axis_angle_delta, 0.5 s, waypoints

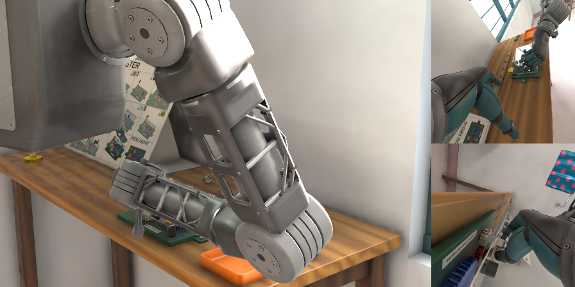R 430 121 853, 93 4 -35, -4 100 -1, 16, tips 15 25 125, 15 69 126, 7 44 70, -10 40 65. L 471 299 942, 0 0 -100, -34 94 0, 72, tips 15 12 123, 15 -106 124, 6 -44 75, -10 -41 66. Base. Camera -546 -700 1278, 80 54 -24, 56 -83 -1

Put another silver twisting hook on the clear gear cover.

right position: -2.6 -2.1 3.7; rotation: 0.20 0.92 -0.35 5.7; gripper: 1.6; thumb: 0.0 0.0 0.0; index: 0.0 0.0 0.0; middle: 0.0 0.0 0.3; ring: 0.0 0.0 0.1
left position: 2.8 -3.3 -1.6; rotation: -0.39 0.59 0.70 5.7; gripper: 4.0; thumb: 0.0 -2.4 0.1; index: 0.0 2.2 0.1; middle: 0.0 0.0 0.0; ring: 0.0 0.0 0.0
base: 0.0 0.0 0.0
